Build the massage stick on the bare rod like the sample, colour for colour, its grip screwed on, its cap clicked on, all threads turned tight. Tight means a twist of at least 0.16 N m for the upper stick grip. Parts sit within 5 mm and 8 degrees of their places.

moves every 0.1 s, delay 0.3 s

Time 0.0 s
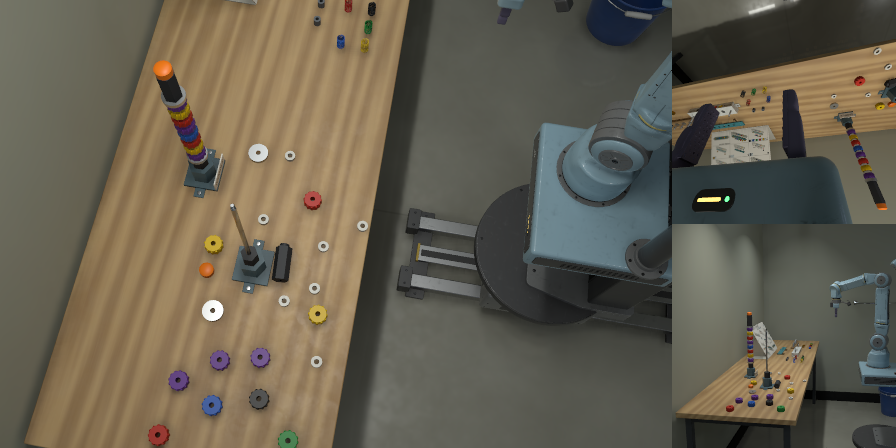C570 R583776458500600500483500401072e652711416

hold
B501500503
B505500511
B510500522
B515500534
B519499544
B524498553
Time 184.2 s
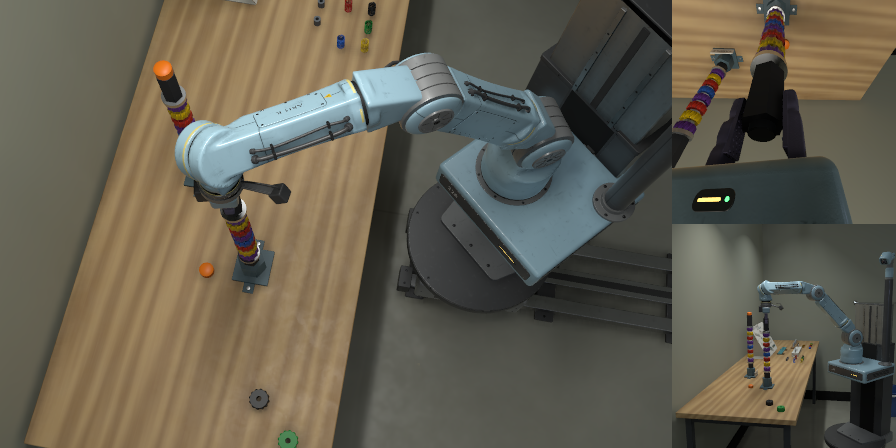C570 R461774361500600500500500400036e538730389

R494499504499552499500
R495500505499553499500
R496500506499553499500
R497500507499553499500
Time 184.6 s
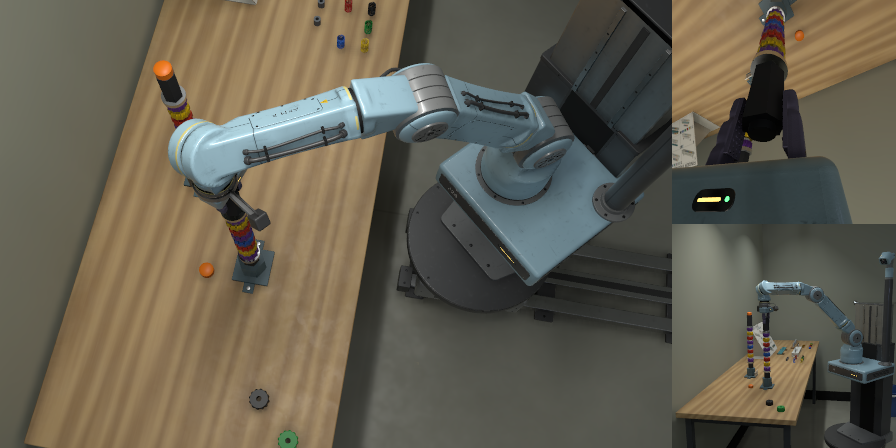C570 R458774362500600501437500422036e536732386

R498500507498553499500e499501501
R500500507498553499500e501499502
R502500508498553500500e504496500
R503500507498553500500e506496498
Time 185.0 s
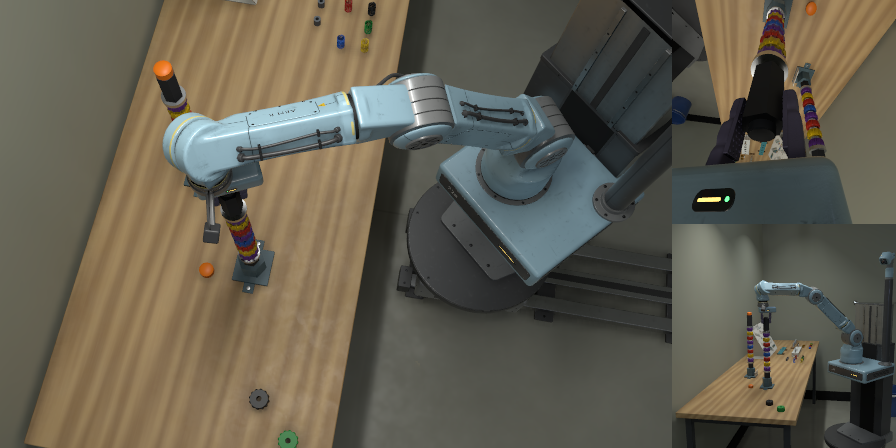C570 R457774365500600501401500490036e535733385

R504500506498553500500e506495498
R505500505498554500500
R506500504498553500500
R507500503498553500500
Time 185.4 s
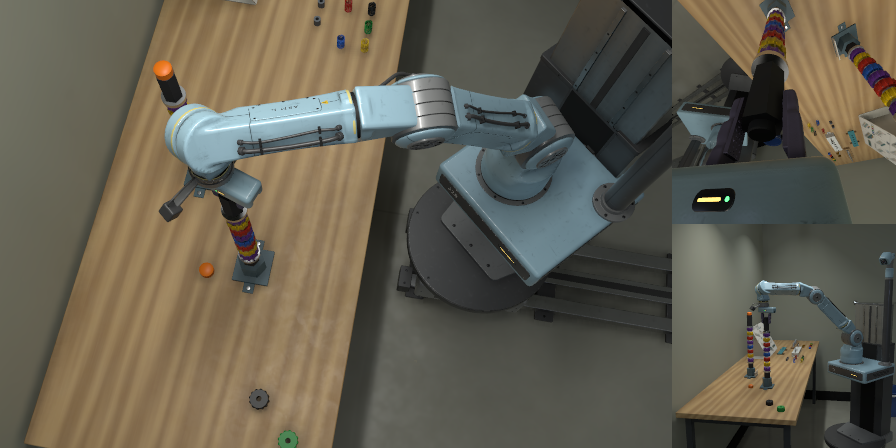C570 R458774368500600501423499564036e538732384

R508500501498553500500
R508500499498553500500
R507500497498553500500
R507500496498553500500
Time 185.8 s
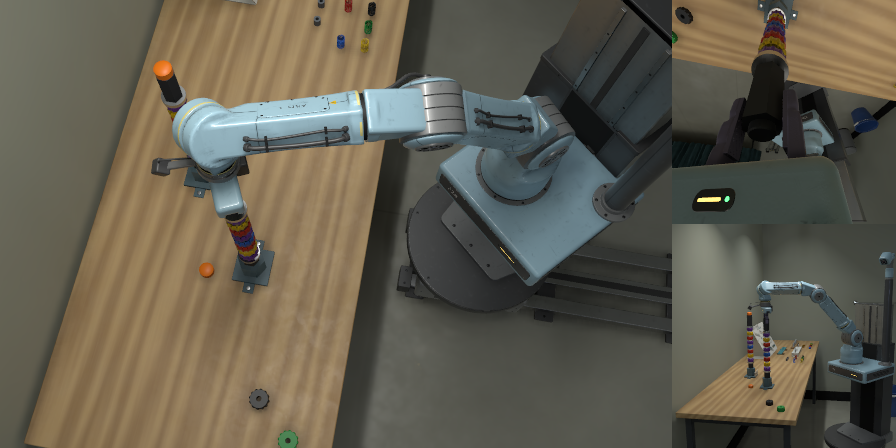C570 R461774370500600501491499600036e541730381

R506500495499552500500
R505500494499551500500
R504500494498550501500
R503500493499550501500
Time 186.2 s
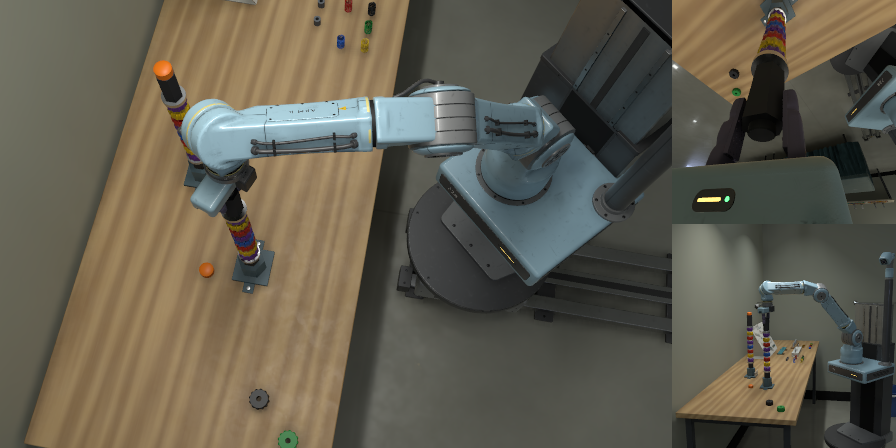C570 R464774369501600501565498576036e545729377

R501501492499550500500
R500501492499549500500e501507485
R499501493499544501500e501509482
R498501493499537501511
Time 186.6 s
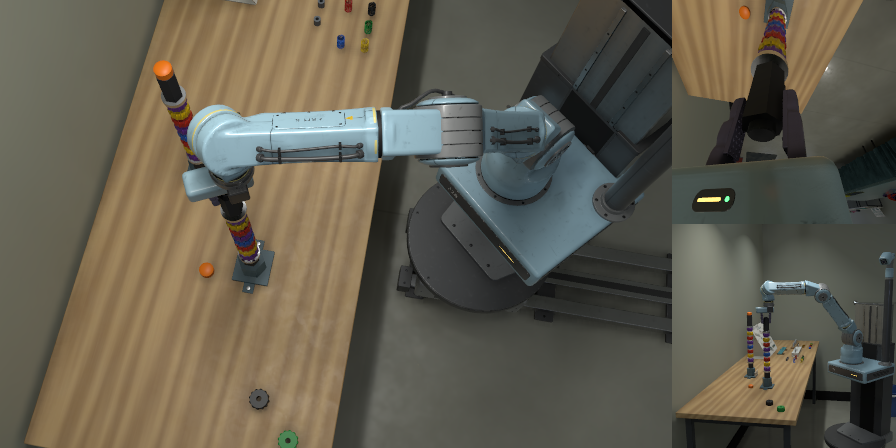C570 R465774366501600501599499512036e546730373

R498501496499525500500
hold
R499500500500502501500
hold
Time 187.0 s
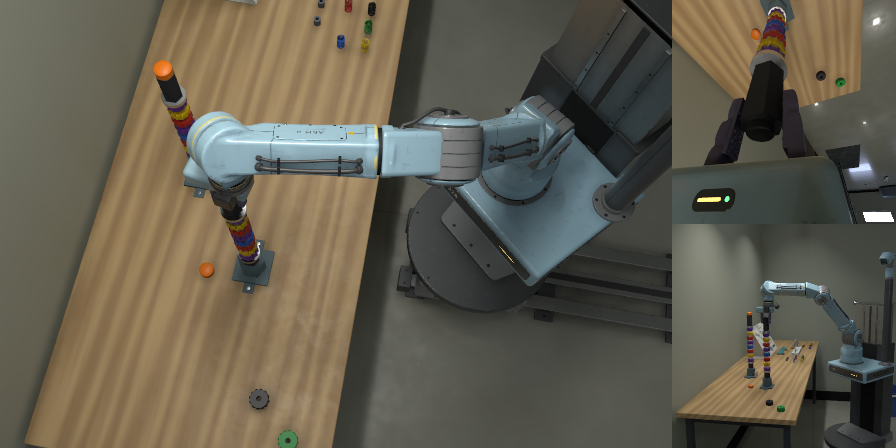C570 R465774363501600500591500459047e546733368

R502500501500492500500
R504500503500479500500
R504499505500466500500
R502499507500457500500
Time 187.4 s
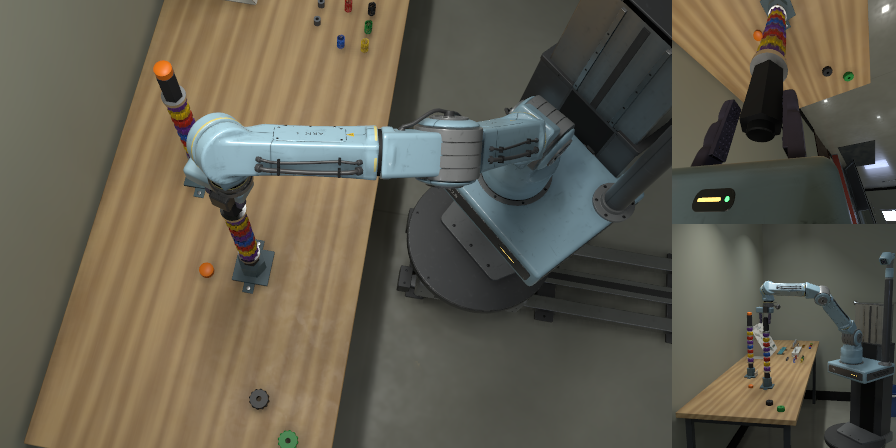C570 R465774364500600500592500461047e546732368

R500500509500452501500e501493511
R498500509500451501500e500494511
R497499508500451501500e497496510
R495500508501450500500
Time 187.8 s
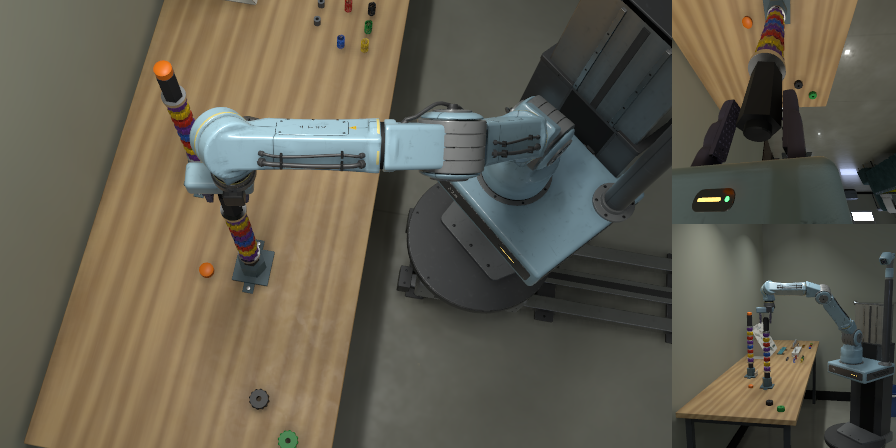C570 R466774366500600500598500520047e548730371

R494500507501449500500
R492500505500448501500
R491500504500447501500
R491500502500447500500
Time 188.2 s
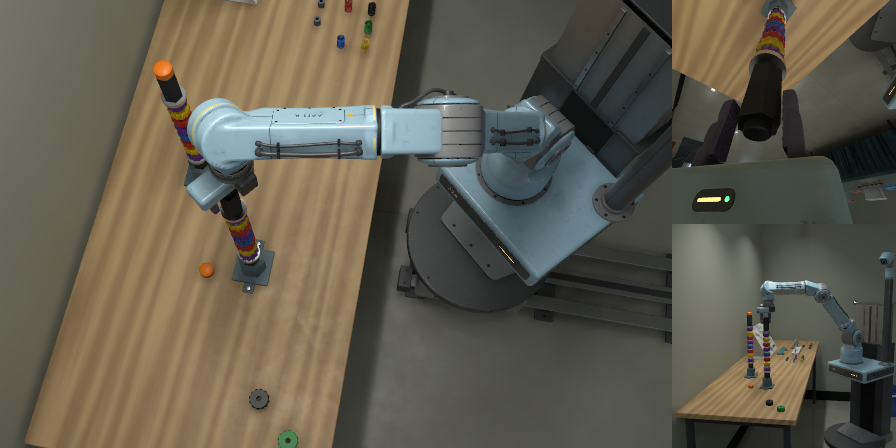C570 R464774370500600501559499581047e545729375

R490501500500446500500
R490500498500446500500
R491499497500447501500
R492500494500447501500
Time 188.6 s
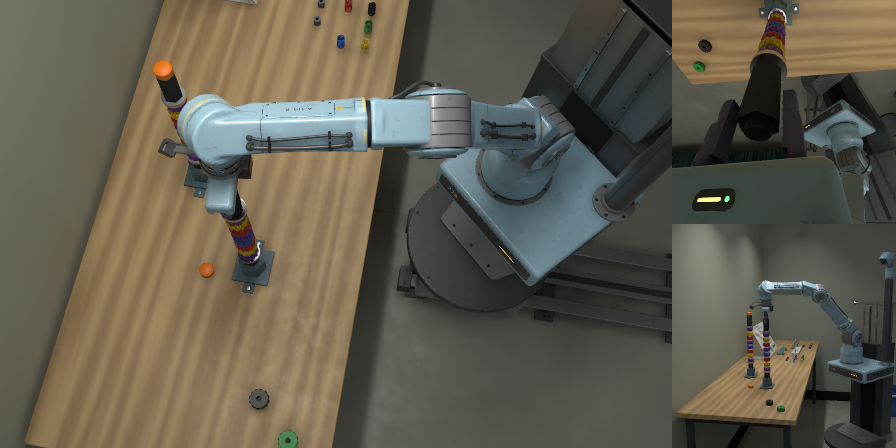C570 R460774371500600500483500599047e541731379

R493501493501447500500
R495500492501447500500
R497500491500446500500
R499500490500447501500
